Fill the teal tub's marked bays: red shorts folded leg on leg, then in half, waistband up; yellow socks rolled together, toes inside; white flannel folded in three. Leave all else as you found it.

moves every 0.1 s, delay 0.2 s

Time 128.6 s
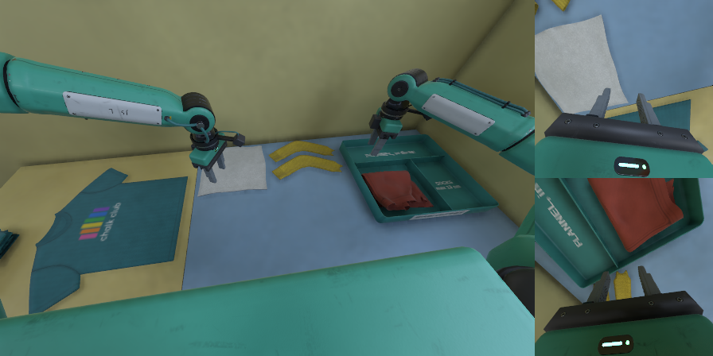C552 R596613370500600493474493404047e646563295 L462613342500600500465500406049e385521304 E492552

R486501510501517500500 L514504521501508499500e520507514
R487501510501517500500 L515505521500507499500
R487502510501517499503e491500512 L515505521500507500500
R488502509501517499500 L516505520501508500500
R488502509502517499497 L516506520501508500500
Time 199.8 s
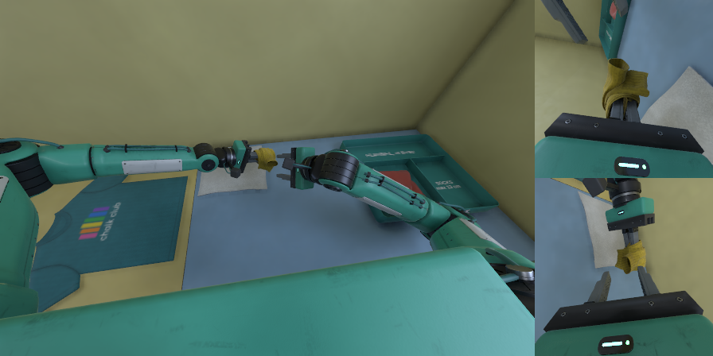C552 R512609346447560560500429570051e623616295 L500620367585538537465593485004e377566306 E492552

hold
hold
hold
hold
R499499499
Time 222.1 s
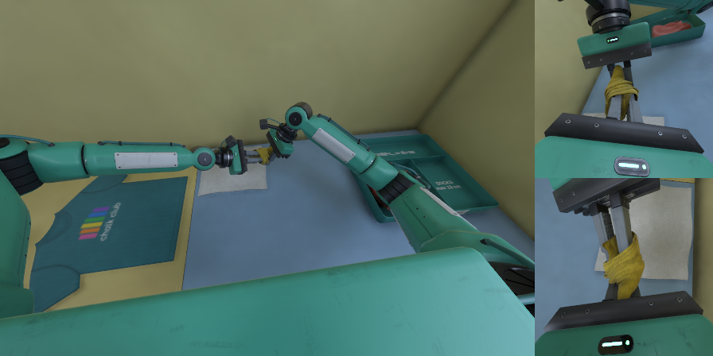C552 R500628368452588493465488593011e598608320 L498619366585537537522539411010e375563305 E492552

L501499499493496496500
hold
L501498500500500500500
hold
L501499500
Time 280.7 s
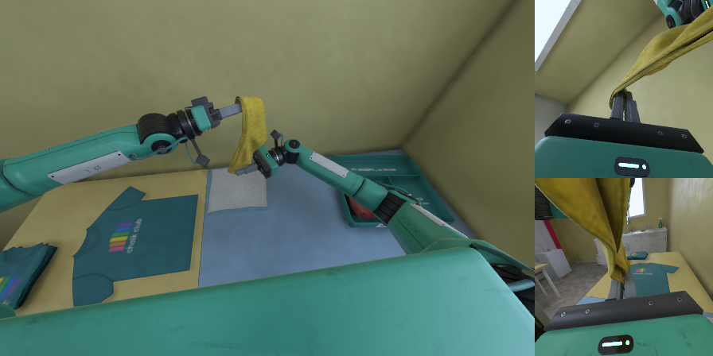C552 R475615345410500457457499590004e597620311 L489561355590493543473570567004e358570286 E492552

R501495499 L502499498473502487500
R501495499 L502499498473502487500
R502495499 L502498498473502487500e500499501
R502495499 L502498498474502487500
R502494499 L502498498474502487500
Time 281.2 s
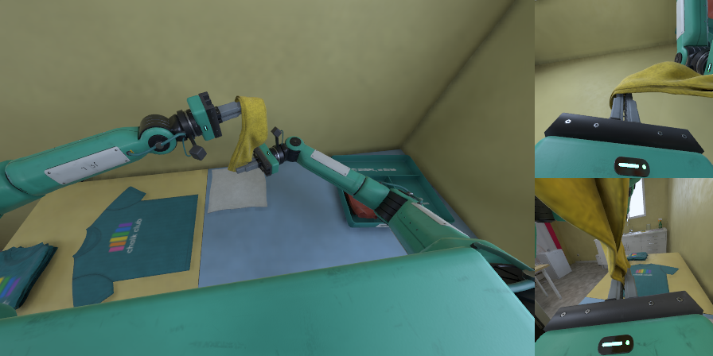C552 R476612346410500457457499590004e598619311 L489562355590493543497598522004e358571286 E492552

R501494500 L502499498473502486500
R501494500 L502499498473502486500
R502495499 L502499497474502487500
R502496499 L501499497479501490500
R501496499 L501499498485501493500
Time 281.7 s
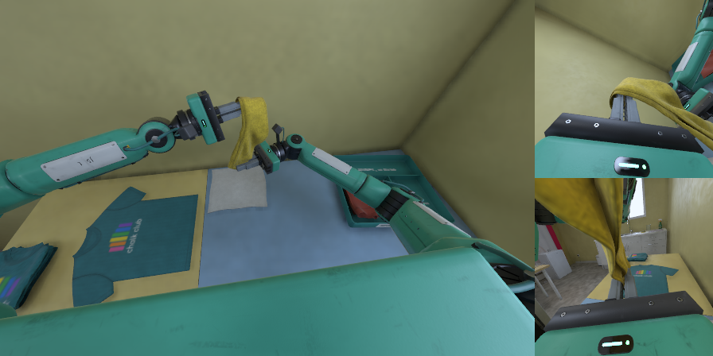C552 R476609346410500457457499590004e599618312 L489562355590493543522593470004e359571286 E492552

L501498499492501496500
L501499499
hold
hold
hold
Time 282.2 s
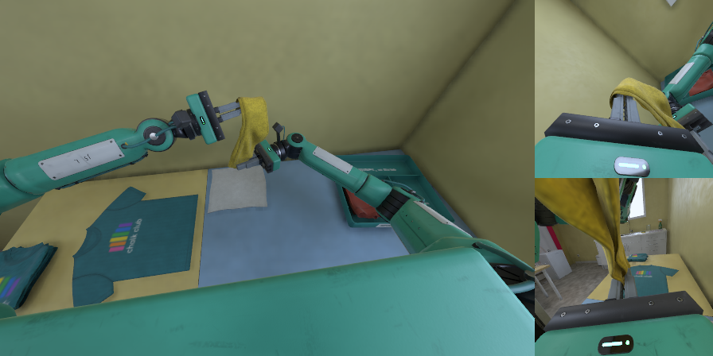C552 R476609346410500457457499590004e599618312 L489562355590493543527586457004e358570286 E492552

hold
hold
L502498498
hold
hold
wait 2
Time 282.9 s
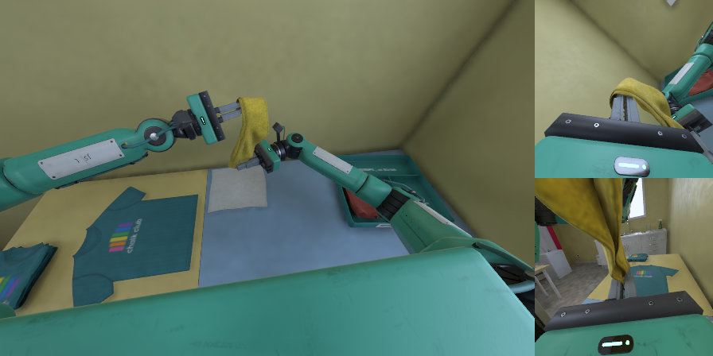C552 R476609346410500457457499590004e599618312 L489561355590493543527587458004e358570287 E492552

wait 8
R501499500500500499500 L501499498494500497500
R502498501 L500499499487501493500
R504498501 L501498499481501490500
R504498501 L501499499476502488500
R504497501 L501499498473502487500
R504497501 L501499498473502487500
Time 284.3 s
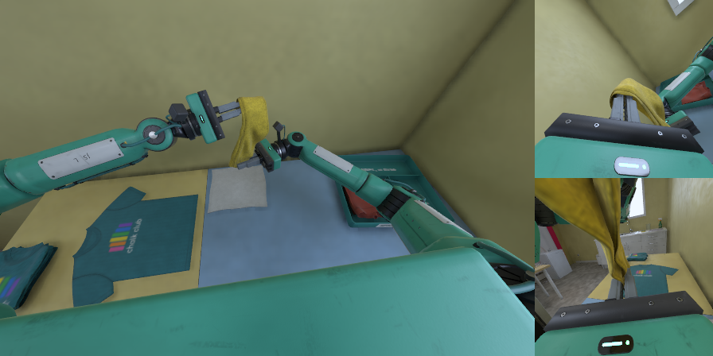C552 R477608347410500457457500590004e599617312 L489561355590493543534575443004e359570287 E492552

R504496500 L501498498474502487500
R504496500 L501498499473502486500
R504496500 L501499499473502486500
R505495501 L500499499473502487500
R505494501 L500499499473502487500
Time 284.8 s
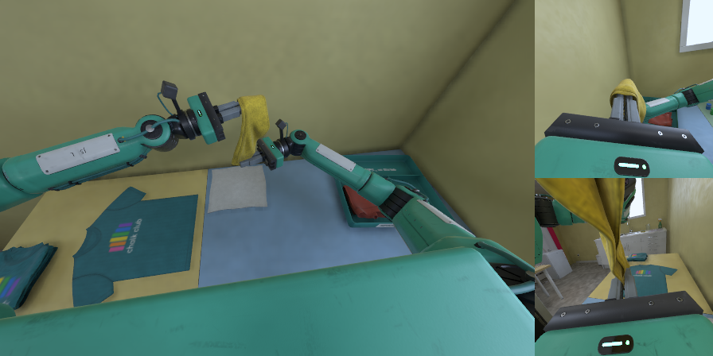C552 R479607348410500457457500590004e601617313 L489561355590493543543527414004e358570287 E492552

R504494500 L501499498473502486500
R504494500 L501499498474502486500
R504494501 L500499499473502487500
R504494500 L500499499473502487500
R504493500 L501499499473502487500
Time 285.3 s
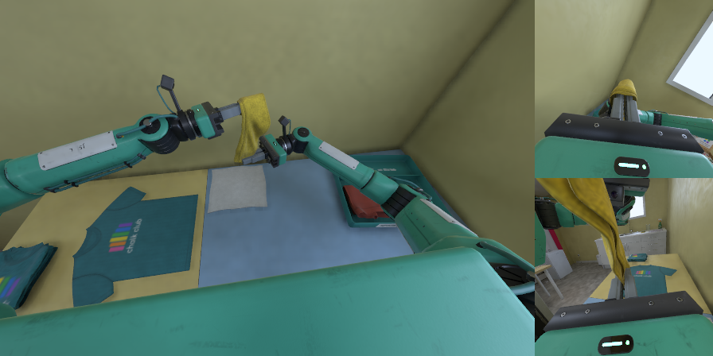C552 R481604349410500457457500590004e602615313 L489561355590492543539469413004e359571286 E492552

R503493500 L501499499474502487500
R503493500 L500499499474502487500
R503494500 L500500498473502486500
R503494500 L500499498473502486500
R503494500 L501499499473502487500
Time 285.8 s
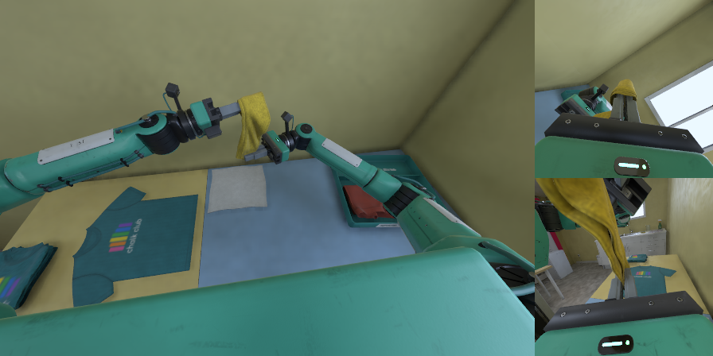C552 R483601349410500457457500590004e603614313 L489561355590493543522422441004e358570287 E492552

R504493500 L501499499473502487500
R504493500 L501499499473502487500
R504494500 L500499498475502487500
R503495500 L500499498479502489500
R502496499 L500499499485502492500
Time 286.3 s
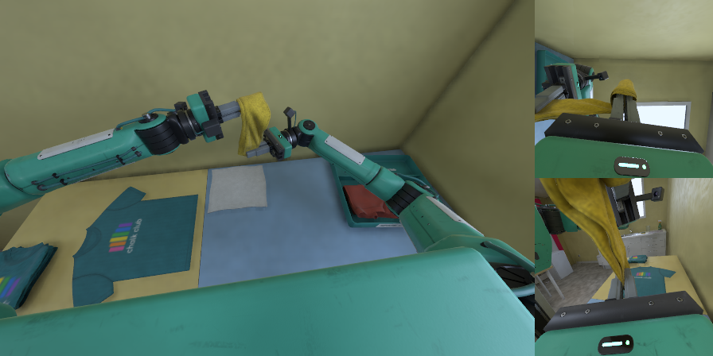C552 R485598350410500457457500590004e605612314 L489561355590493543495400494004e358571286 E492552

R501497499 L500499499492501496500
hold
hold
hold
hold
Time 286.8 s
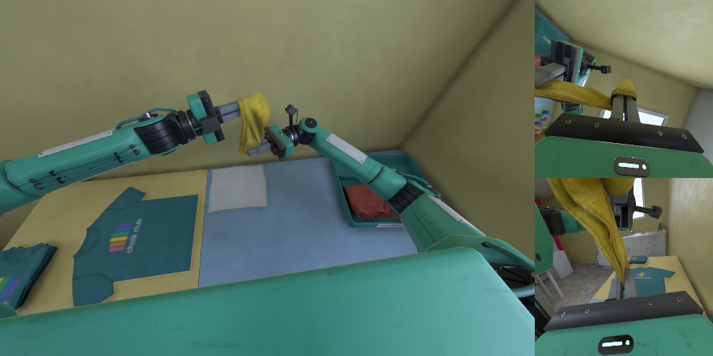C552 R486596350410500457457500590004e605612314 L489561355590493543486402513004e358571286 E492552

hold
L500499499
hold
L500499499
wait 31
R501498499499500500500 L500499499494501497500
R502497499 L500499499486501494500
R502495499 L500499499478502490500
R503493499 L501500499473502486500
R503492499 L501499499470502485500
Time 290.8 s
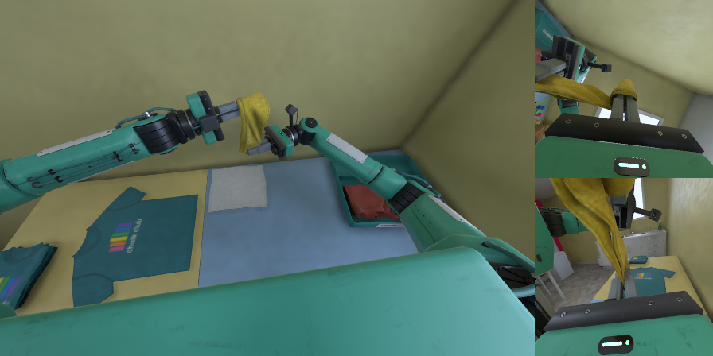C552 R486596350410500457457501590004e605612314 L489561355590493543480406527004e358570286 E492552

R502493500 L500499498469502485500
R502493500 L500499498470502485500
R503493499 L500499499470503485500
R503493499 L501499499470503485500
R503493500 L501499499470502485500
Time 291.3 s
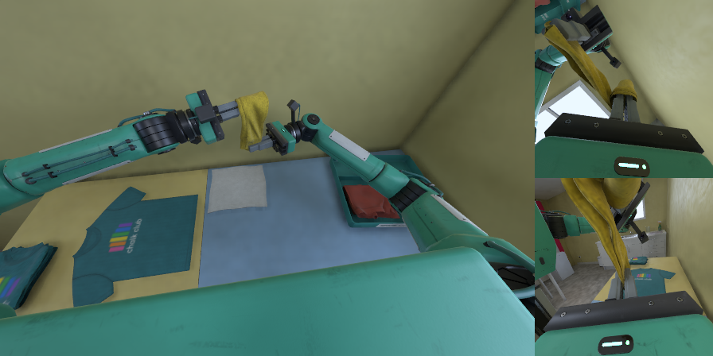C552 R487592351410500457457501590004e606610314 L489561355590493543461444573004e358570286 E492552

R503493500 L501499498470502485500
R502493499 L500499498470503485500
R502492499 L500499499470503485500
R502492499 L500499499470502485500
R501492499 L501499498470502485500
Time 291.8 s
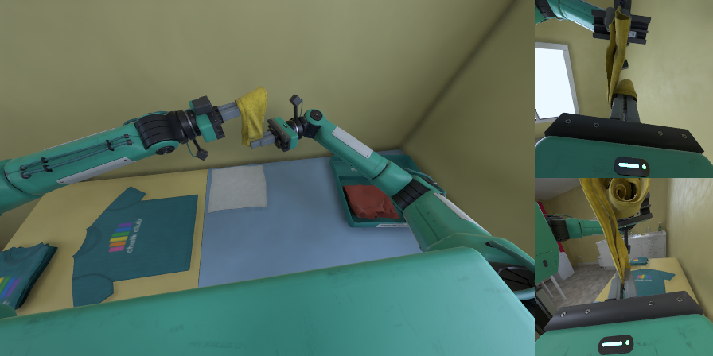C552 R488589351410500457457501590004e607609315 L489561355590493543457500590004e358570286 E492552

R501492499 L501499498470502485500
R501492499 L501499498470502485500
R501492499 L501499498470503485500
R501492498 L501499498470503485500
R501492498 L501499498470502485500e499487503
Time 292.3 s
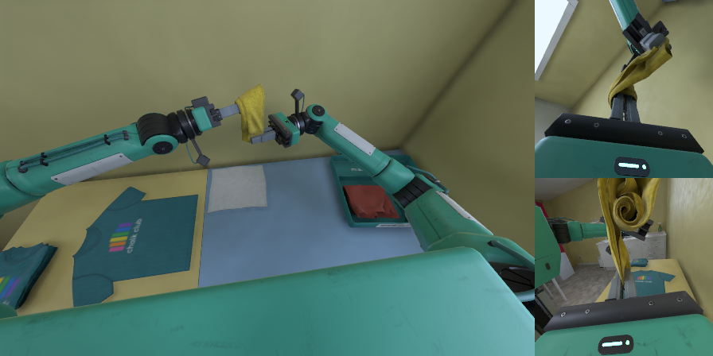C552 R489585351410500457457501590004e607607316 L489561355590493543469561573004e358572286 E492552

R501492498 L502499498471502486500e503511500
R501493499e500494504 L501498498474502487500e504523500
R500493499 L501500498474502487500e502513500
R501492499 L502498497472502486500
R501492499 L502499497470502485500
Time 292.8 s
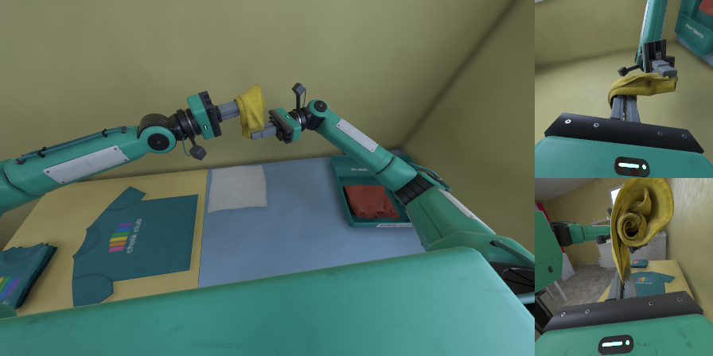C552 R489581351410500457457501590004e608605317 L489561356590493543493595529004e358572286 E492552

R501492499 L501499498469502485500
R501492499 L501499498470503485500
R501491499 L501498498470503485500
R500492499 L501499498474502487500
R500494499 L501498498480501490500
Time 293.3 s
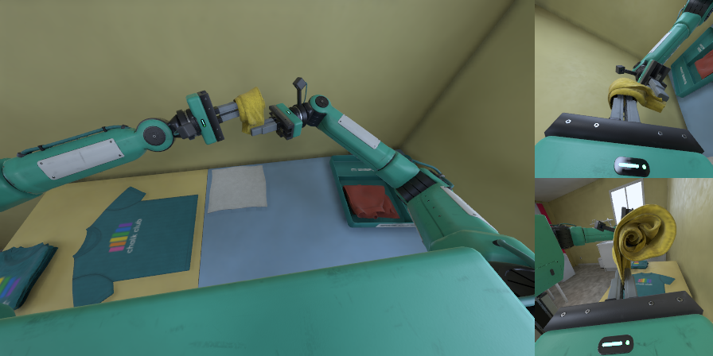C552 R490577351410500457457501590004e608603318 L489562355590493543522592467004e358571286 E492552

R501496499 L501499498488500494500
L501499499495500497500
hold
hold
L500499498
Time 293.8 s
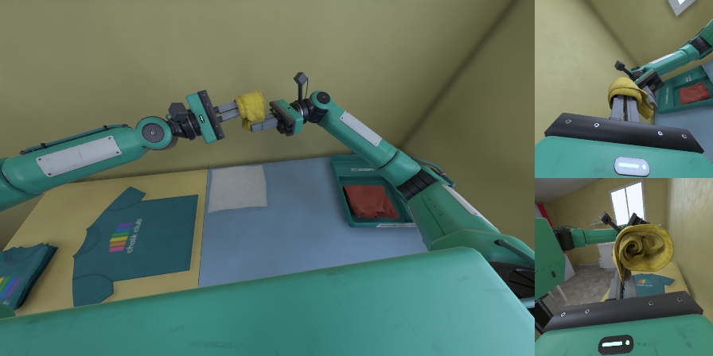C552 R490575351410500457457501590004e608602318 L489561355590493543533577445004e358570287 E492552

hold
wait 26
R500500498501500500516
R500500498501500500534
R501501499
R503502500500500500525
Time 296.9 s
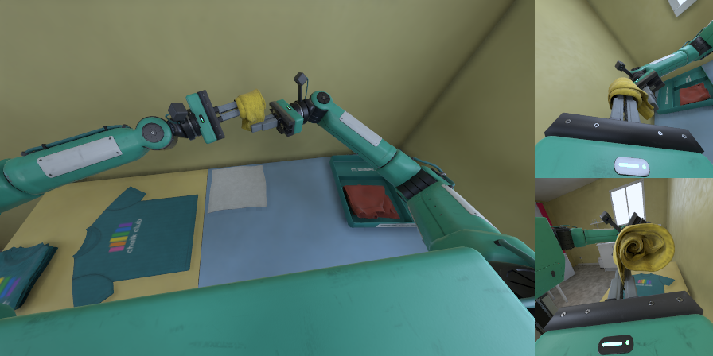C552 R490575351410500457457500590015e608602318 L489561355590493543533577445004e358570286 E492552

R508501503
R514501507500500500510 L501499498
R521500511
R525497513500500500508
R526492514
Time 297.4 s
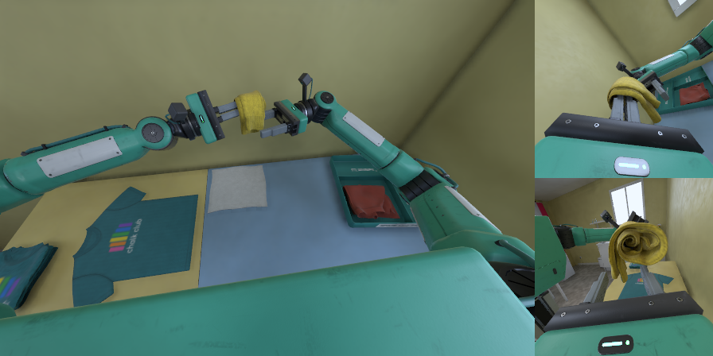C552 R496576354410500457457500590060e611602317 L489561355590493543533577445004e358570286 E492552

R523490514501499499500 L500500498499501500500
R515493510502500497500 L501504499497501500500
R508498506504501494503 L502508501494500500500
R506501506506502490500 L504513502490500501500
R507502507507502487503 L505517503486500501500
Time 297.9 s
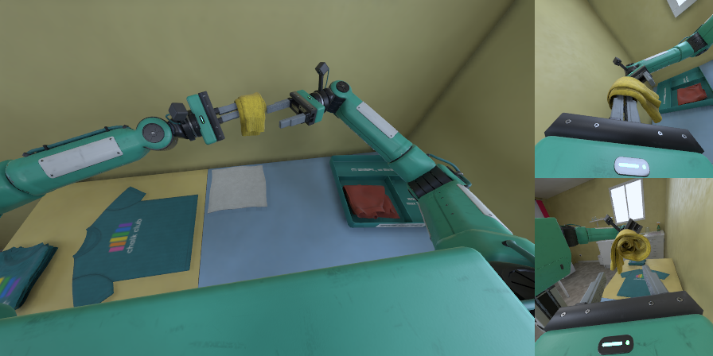C552 R506573361410504457457500590071e614598317 L489563355590494542532575442004e358571286 E492552

R507502508508502486500 L506519503485500500500
R507503508508503486500 L506520503485500500500
R506504507508503485500 L505520503485500501500
R506504506508503485500e504476506 L505519504485500501500
R505504505509502486500 L506519503485499501500
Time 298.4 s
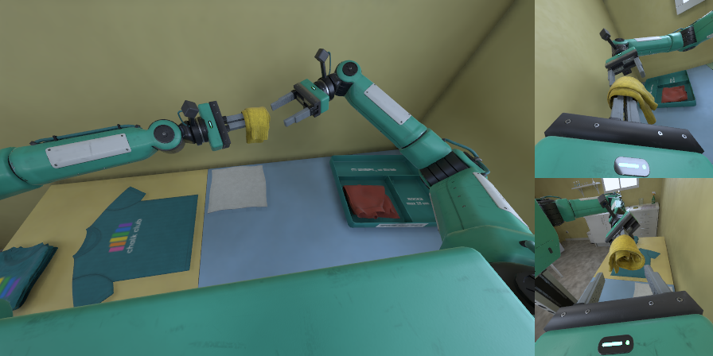C552 R510575366413535465461498592074e617585320 L492575358590508542531555423004e361561291 E492552

R506505505509502486503 L505519503486498501500
R506506506508503486500 L504519504486498501500
R505507506508503486500 L505519503485498501500
R504508504508502486500 L505519503485498501500
R503510502508502486500 L506520504486498501500
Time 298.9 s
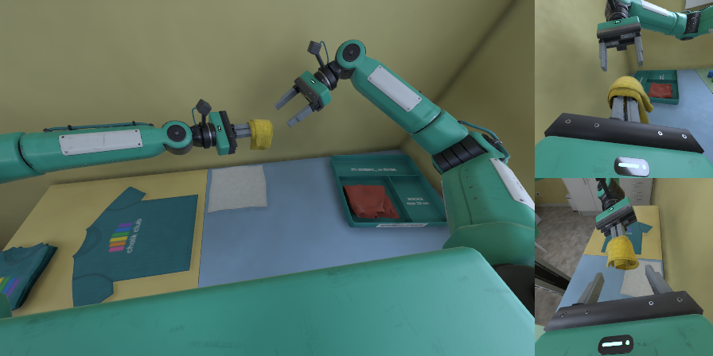C552 R513578369423559474464494593077e619576322 L495584360589519541532535412004e364555295 E492552

R500512501508503486500 L505520503486497501500
R498514499508503486500 L505519503486497501500
R495516496508502487500 L504517503487497501500
R493518495507502488500 L504515502489497501500
R492515495505502491500 L503512502491497501500
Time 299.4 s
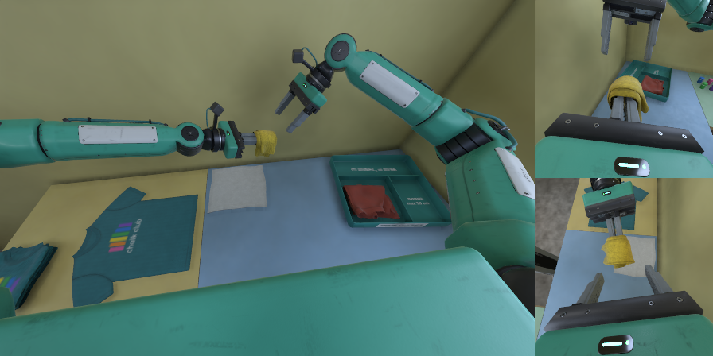C552 R513586370443581489466489593077e617569325 L498597363587533537537509407004e372547302 E492552

R494511496504501494500 L502508501493498501500
R497506497 L501503500
R499501498500500499500
L500499498
hold
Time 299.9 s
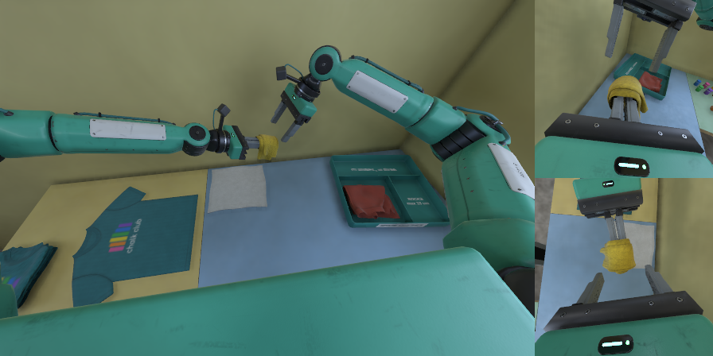C552 R510592369452587494467488593077e614568326 L499601364585538536539500408004e376544304 E492552

hold
hold
R499499498 L500499499
hold
hold
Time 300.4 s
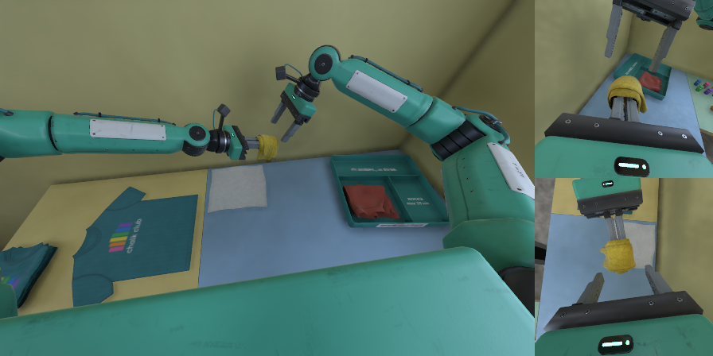C552 R510592369452587494467488593077e614568327 L499601364585538536539501408004e376544304 E492552

hold
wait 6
R497504498
R494510498
R491516497
R489521497501501499500
